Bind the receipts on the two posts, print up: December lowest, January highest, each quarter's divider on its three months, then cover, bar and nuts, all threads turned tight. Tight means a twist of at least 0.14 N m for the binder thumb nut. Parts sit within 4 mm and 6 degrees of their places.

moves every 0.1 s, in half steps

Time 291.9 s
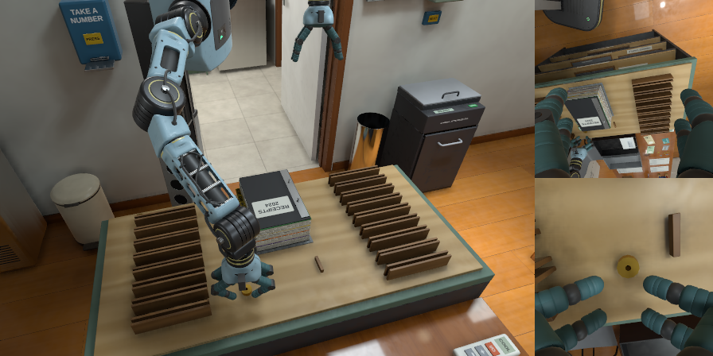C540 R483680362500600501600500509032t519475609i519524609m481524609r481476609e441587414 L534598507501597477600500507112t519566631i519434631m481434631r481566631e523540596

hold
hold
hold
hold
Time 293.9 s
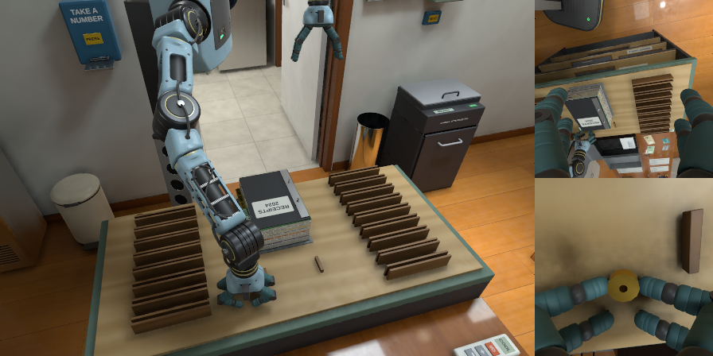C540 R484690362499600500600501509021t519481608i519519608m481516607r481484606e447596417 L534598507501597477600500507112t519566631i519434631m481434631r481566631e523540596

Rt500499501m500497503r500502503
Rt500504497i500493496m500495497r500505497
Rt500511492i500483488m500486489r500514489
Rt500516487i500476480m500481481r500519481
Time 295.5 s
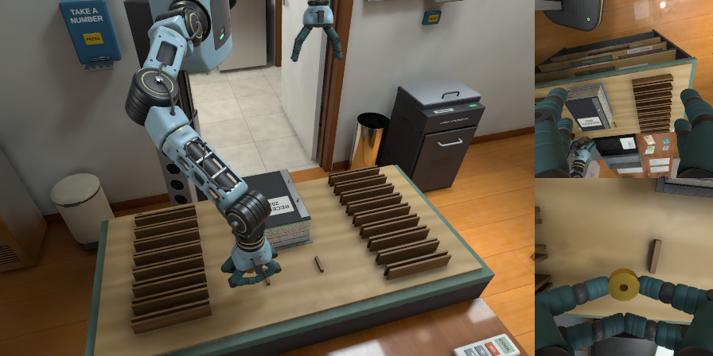C540 R489673369500600500591500542017t519483608i519517608m481505603r481495603e438580413 L534598507501597477600500507112t519566631i519434631m481434631r481566631e523540596

R563418600501378502500t500511494
R566432608503370500500i500483487
R567444614503364500500
R567454620503362500500m500495496
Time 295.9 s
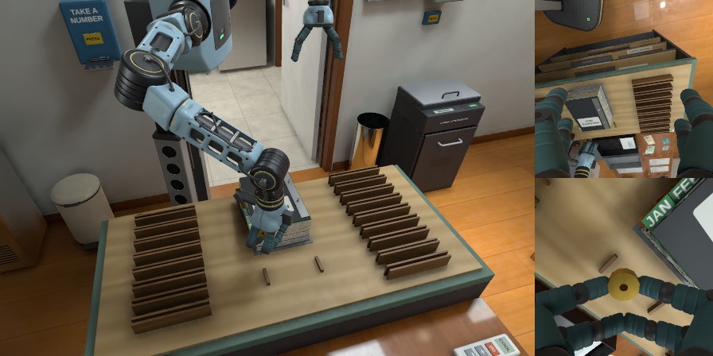C540 R499661385499600500541501591017t519483608i519517608m481506603r481495603e436572412 L534598507501597477600500507112t519566631i519434631m481434631r481566631e523540596

R566462622502362499500
R564468626502364499500t500510494m500496497r500504497
R562478628502364499500i500484488
R560486627503364500500
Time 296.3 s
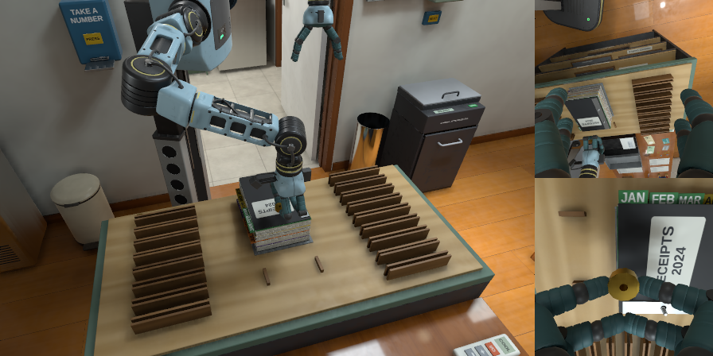C540 R510655406499600499464500593017t519483608i519517608m481506604r481495603e438575412 L534598507501597477600500507112t519566631i519434631m481434631r481566631e523540596

R554502623501366502500
R547516614500376500500
R536528587502404499500
R522532558502438499500
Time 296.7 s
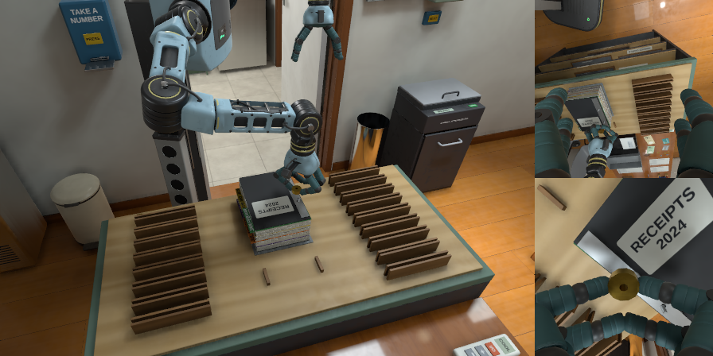C540 R518657423499600499415499552017t519483608i519517608m481506604r481495603e445587414 L534598507501597477600500507112t519566631i519434631m481434631r481566631e523540596

R509524530502468499500
R502512513
hold
hold
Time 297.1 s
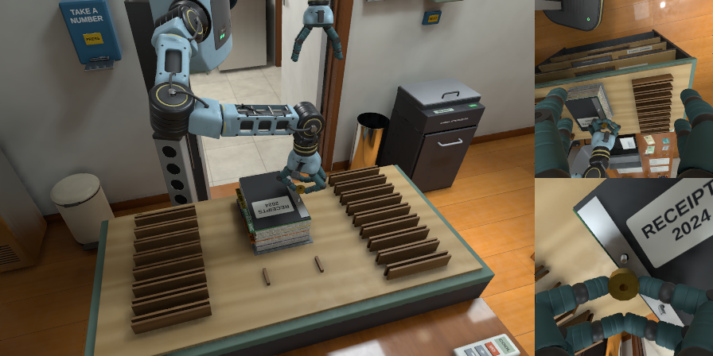C540 R520661428499600500406499533017t519483608i519517608m481506604r481495603e446590415 L534598507501597477600500507112t519566631i519434631m481434631r481566631e523540596

hold
R495500494
R492500486
R490502483
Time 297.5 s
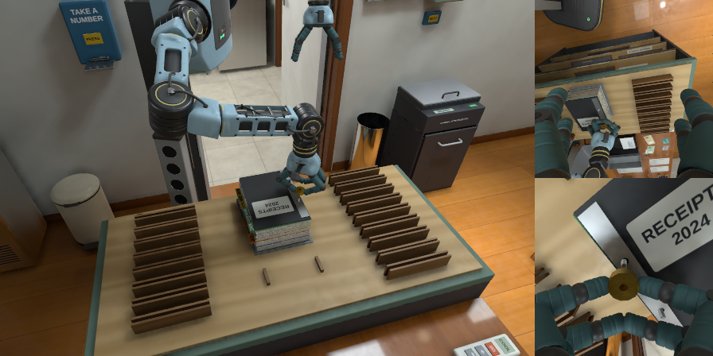C540 R520661426499600500406499534017t519483608i519517608m481506604r481495603e446589415 L534598507501597477600500507112t519566631i519434631m481434631r481566631e523540596

R491504484
R493508490
R495508496
R497508500
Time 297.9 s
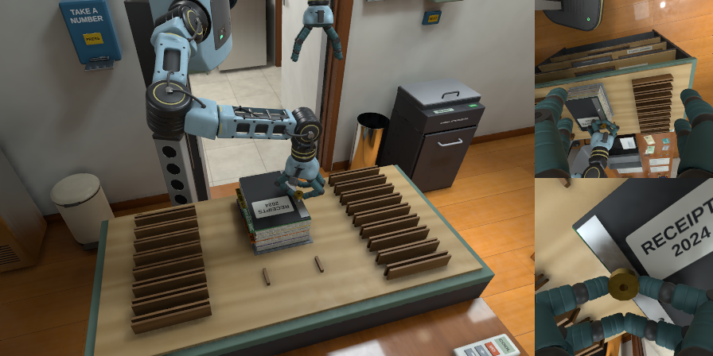C540 R519662425500600500406499534017t519483608i519517608m481506604r481495603e445589415 L534598507501597477600500507112t519566631i519434631m481434631r481566631e523540596

R498506504
R498506504
R498504504
hold
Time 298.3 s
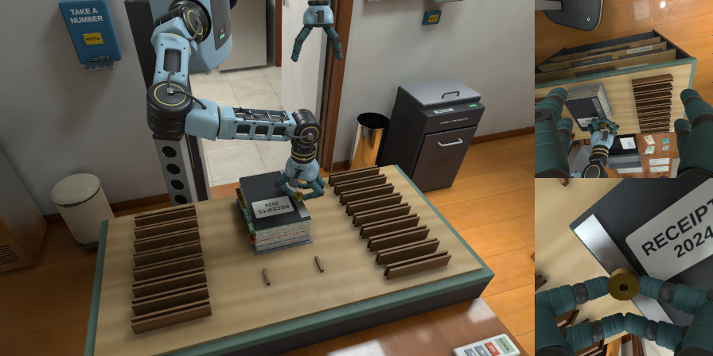C540 R519664425500600500406499534017t519483608i519517608m481506604r481495603e445589415 L534598507501597477600500507112t519566631i519434631m481434631r481566631e523540596

R498500501
hold
hold
hold
R498500504
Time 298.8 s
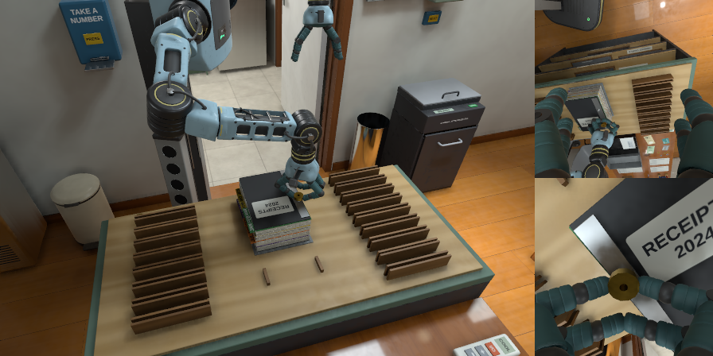C540 R519664425500600500406499534017t519483608i519517608m481506604r481495603e445589415 L534598507501597477600500507112t519566631i519434631m481434631r481566631e523540596

R497504502
R497506502
R498506501500508500500
R506504498500546500500
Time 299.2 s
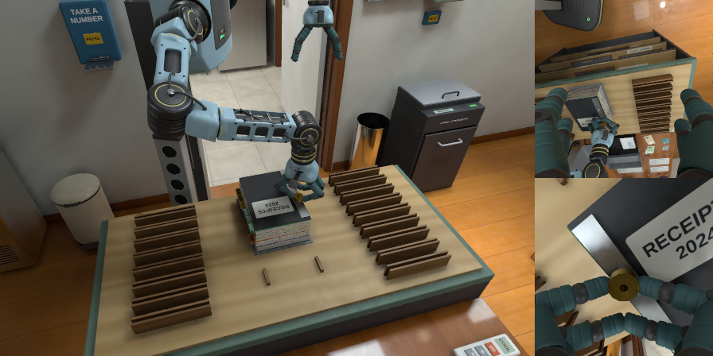C540 R519665425500600500406499534017t519483608i519517608m481506604r481495603e445590415 L534598507501597477600500507112t519566631i519434631m481434631r481566631e523540596

R511502495500592500500
R515500489498626501500e516514506
R514500485500642500500
R510500480500646500500
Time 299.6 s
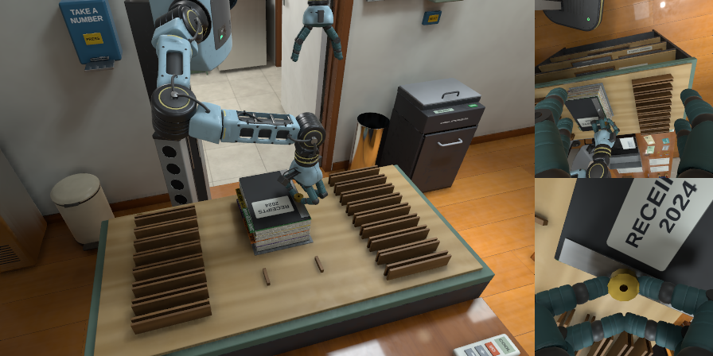C540 R521665423499600500442499581017t519483608i519517608m481506604r481495603e447592416 L534598507501597477600500507112t519566631i519434631m481434631r481566631e523540596

R506500478499646498500
R501500477500646500500
R496500478500646500500
R491500477500646500500
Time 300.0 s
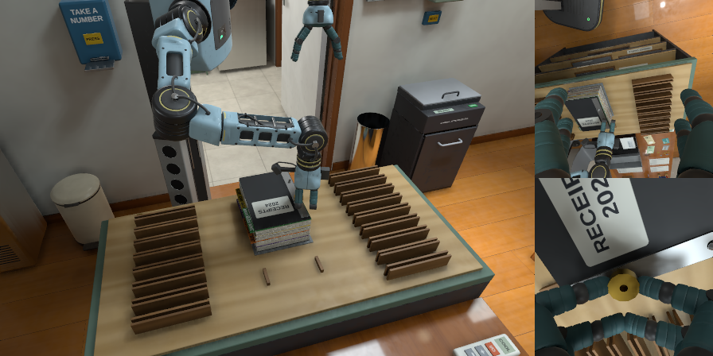C540 R522665420500600501511500599017t519483608i519517608m481506604r481495603e447593416 L534598507501597477600500507112t519566631i519434631m481434631r481566631e523540596

R486500481500646500500
R483500483500646500500
R478498486500646500500
R476498490500646500500
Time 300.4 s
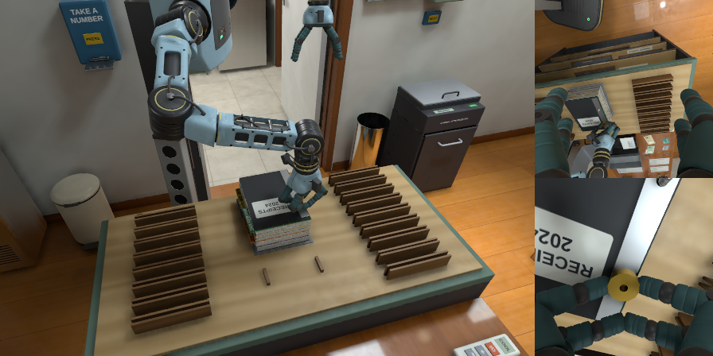C540 R520665416500600501587500549017t519483608i519517608m481506604r481495603e445592416 L534598507501597477600500507112t519566631i519434631m481434631r481566631e523540596

R475500496500646500500
R474500502500646500500
R475498506500646500500
R475498510500646500500
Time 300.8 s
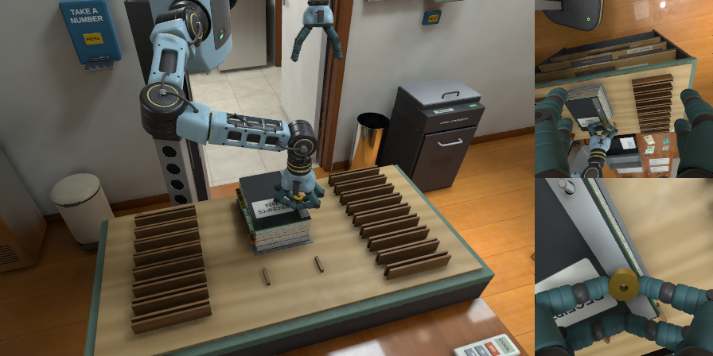C540 R516665416500600501598500478017t519483608i519517608m481506604r481495603e442590415 L534598507501597477600500507112t519566631i519434631m481434631r481566631e523540596

R479498515500646500500
R481498518500646500500
R485498521500646500500
R489498523500646500500
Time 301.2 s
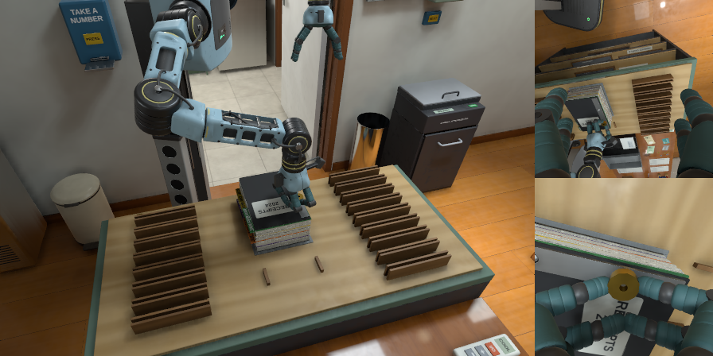C540 R513665418501600500540500408017t519483608i519517608m481506604r481495603e439588414 L534598507501597477600500507112t519566631i519434631m481434631r481566631e523540596

R495498524500646500500
R500498524500646500500e505514504
R505500524500648500500t500508496i500487491m500497498r500503498
R509498523500648500500t500503498i500495497m500499499r500501499
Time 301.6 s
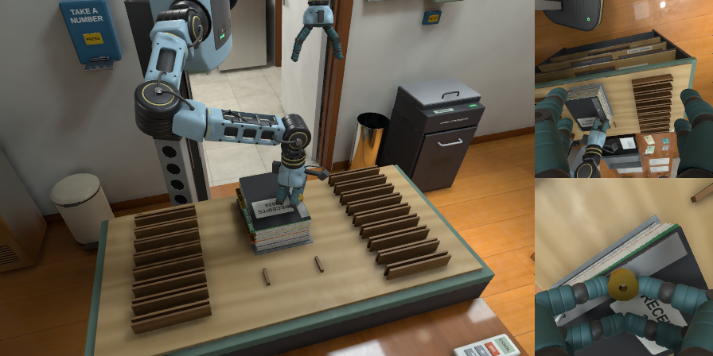C540 R513665422500600499459499409017t519483609i519517608m481506604r481494603e439589415 L534598507501597477600500507112t519566631i519434631m481434631r481566631e523540596

R511498519500640500500t500499500i500501500m500501500r500499500
R509500513500598500500t500497500i500503500m500503500r500497500
R502500506500542500500t500496500i500505500m500505500r500495500
R493500497500466500500t500493501i500508501m500513503r500487503
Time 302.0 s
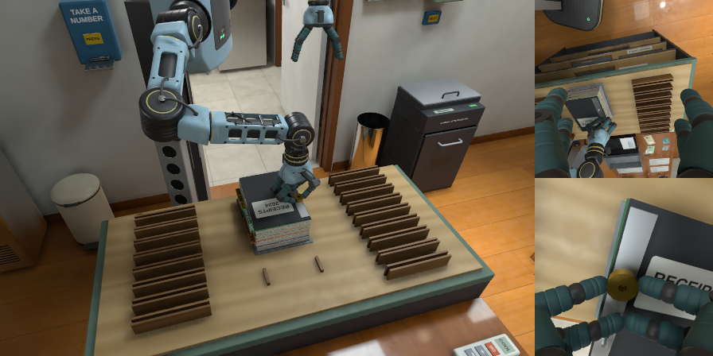C540 R515665424499600500414499450024t519479609i519520609m481509604r481492604e440593416 L534598507501597477600500507112t519566631i519434631m481434631r481566631e523540596

R486498491500406500500t500493501m500513504r500487504
R485498486500368500500t500497500i500502500m500511504r500488504
R486496483500352500500t500501500m500507503
R490498480500348500500r500496502
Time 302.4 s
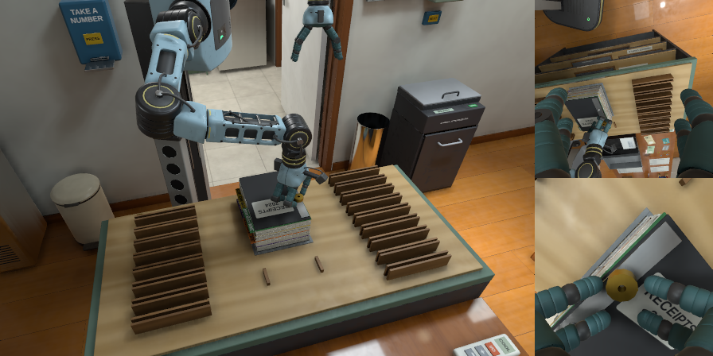C540 R513665422500600499449499414034t519475610i519525609m481520608r481480608e439589415 L534598507501597477600500507112t519566631i519434631m481434631r481566631e523540596

R495498476500346500500t500502500
R502498476500346500500
R506498478500346500500m500501500
R512498482500346500500
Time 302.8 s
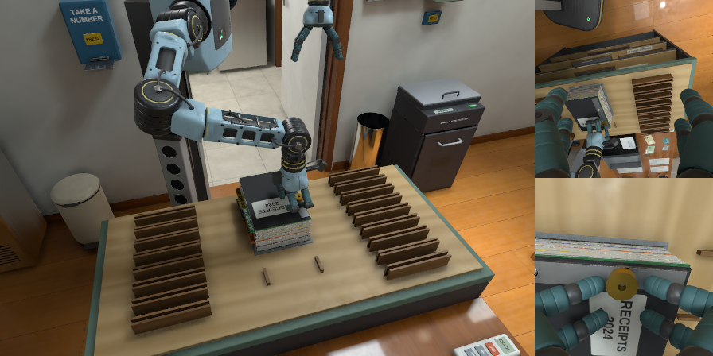C540 R513665418500600500544500410031t519477610i519524609m481523609r481477609e440587414 L534598507501597477600500507112t519566631i519434631m481434631r481566631e523540596

R516498484500346500500
R519498489500346500500
R521498495500346500500
R524498500500346500500
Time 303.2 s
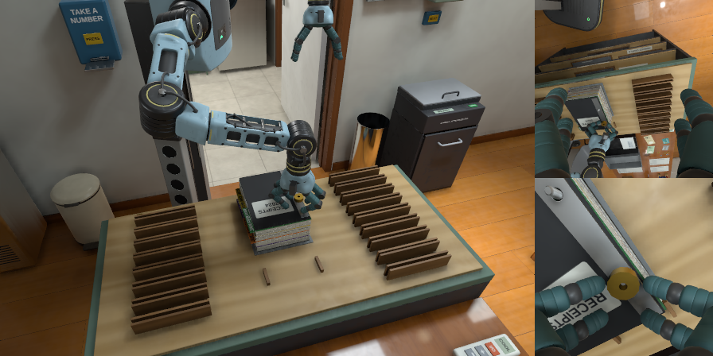C540 R516665415500600500594500466031t519477610i519524609m481524609r481477609e442590415 L534598507501597477600500507112t519566631i519434631m481434631r481566631e523540596

R524498505500346500500
R523498511500346500500
R519498516499348498500
R517498520499348498500
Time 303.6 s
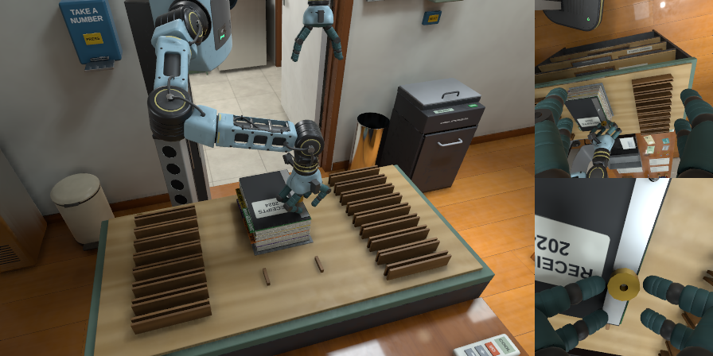C540 R520665416500600501580500560031t519477610i519524609m481524609r481477609e445593416 L534598507501597477600500507112t519566631i519434631m481434631r481566631e523540596

R512498523499346498500
R507496527500346500500
R501498529500346500500
R497498527500346500500
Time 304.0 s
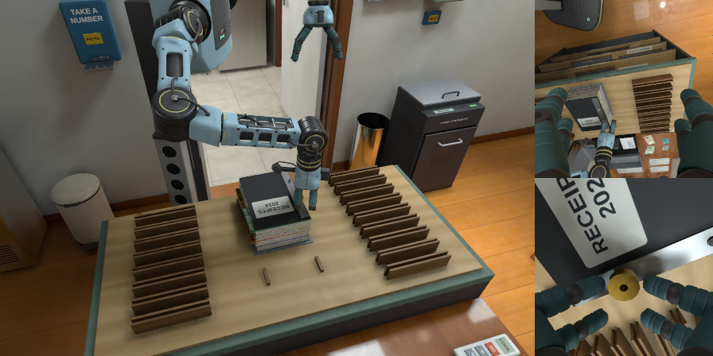C540 R522665420500600501505499600031t519477610i519524609m481524609r481477609e447593416 L534598507501597477600500507112t519566631i519434631m481434631r481566631e522540596

R492498526500346500500
R485498523500346500500
R481498521500348500500
R477498516500348500500
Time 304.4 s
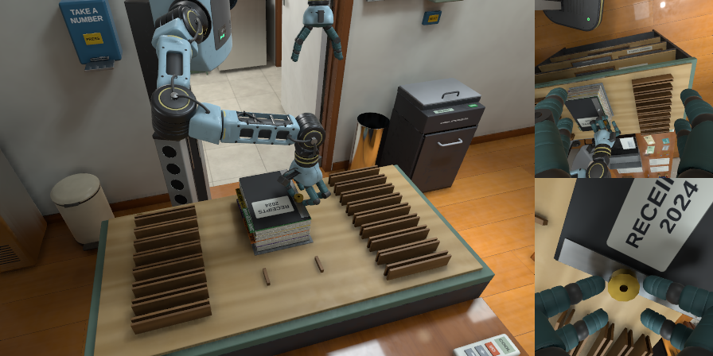C540 R520665424499600500426499567031t519477610i519524609m481524609r481477609e447591416 L534598507501597477600500507112t519566631i519434631m481434631r481566631e523540596

R477498512500356500500t500506499i500494500m500494500r500505500
R481498508500394500500i500489500m500489500
R488498504500438500500m500492500r500505500
Rt500499500i500495500m500495500r500505500
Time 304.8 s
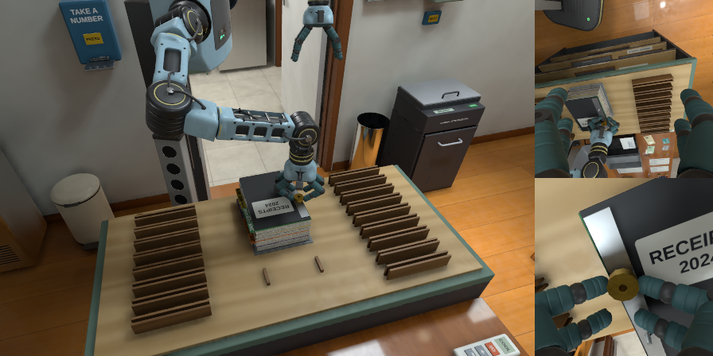C540 R517665425499600500400499507020t519481609i519517610m481516609r481481609e445589415 L534598507501597477600500507112t519566631i519434631m481434631r481566631e523540596

Rt500499500i500501499m500497500r500505500
Rt500501500i500498499m500499500r500501500
Rt500508495i500489493m500491494r500508494
Rt500514490i500480484m500483485r500516486
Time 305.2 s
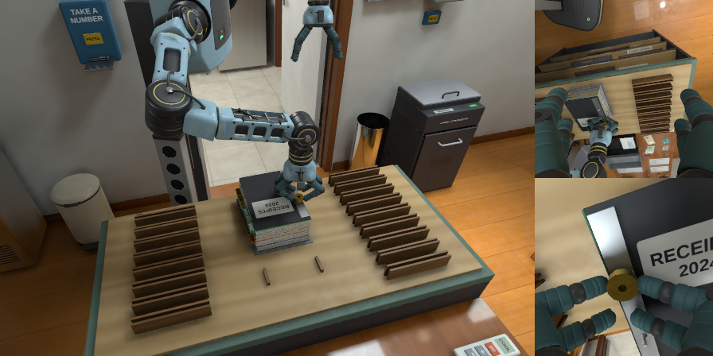C540 R517665425499600500400499503019t519481609i519517609m481513608r481485608e445589415 L534598507501597477600500507112t519566631i519434631m481434631r481566631e523540596

Rt500517486i500476477m500480479r500520480
R504498502499526498500t500515488i500477478m500486487r500514487
R510496500499572498500t500516489i500477480m500490494r500510494
R516496496499618498500t500515490i500477481m500491496r500509495
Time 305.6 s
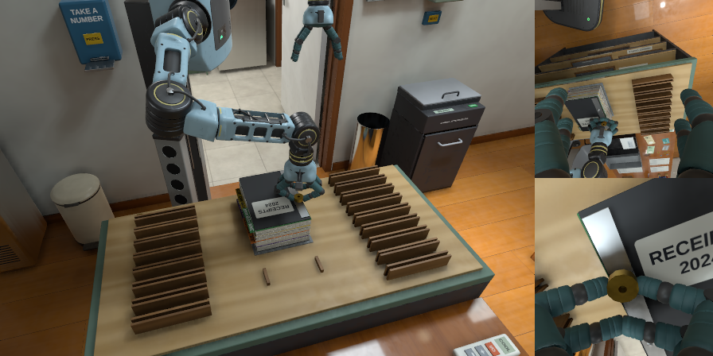C540 R518666425500600500401500517016t519483607i519516609m481504601r481494601e445589415 L534598507501597477600500507112t519566631i519434631m481434631r481566631e523540596

R520496490500644500500i500478481r500509495
R519496486500652500500t500514491i500478483
R514496482500654500500t500513491i500479483m500492493r500508493
R509496479500654500500t500512492i500480484m500493494r500507494e510508503
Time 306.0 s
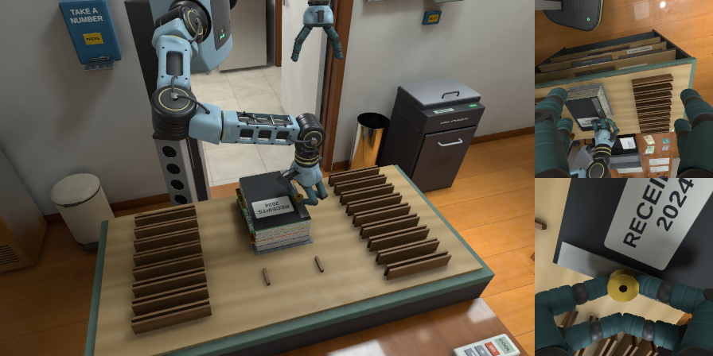C540 R521665423499600500447499584017t519483608i519516609m481504603r481493604e447593416 L534598507501597477600500507112t519566631i519434631m481434631r481566631e523540596

R505498476500654500500t500511493i500481485m500494495r500506495
R500496476500654500500i500481486m500495496r500506496
R492496476498654501500t500510494i500482487r500505497
R488496477498654501500m500496497
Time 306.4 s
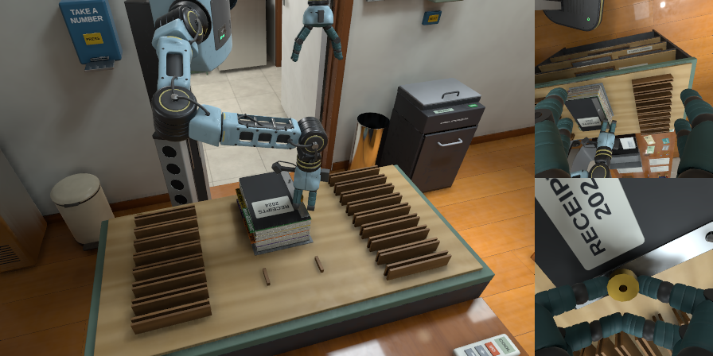C540 R522665419500600501521499598017t519483608i519516609m481504603r481493604e447593416 L534598507501597477600500507112t519566631i519434631m481434631r481566631e522540596

R483498480498654501500
R478498484500654500500i500483488
R475498489500654500500t500510494m500496497r500504497
R473496493500654500500
